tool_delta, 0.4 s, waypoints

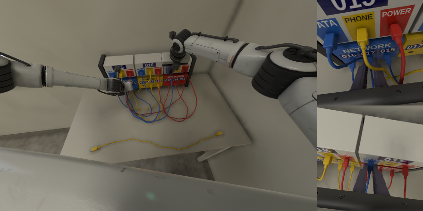R 69 403 553, -7 87 49, 99 0 14, 15. L -223 511 513, -10 74 67, 99 1 14, 15. Base. Camera 577, 0 81 59, 100 0 0

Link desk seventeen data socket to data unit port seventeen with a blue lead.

R500500501498500500512 L500499500501500499514 B500500500
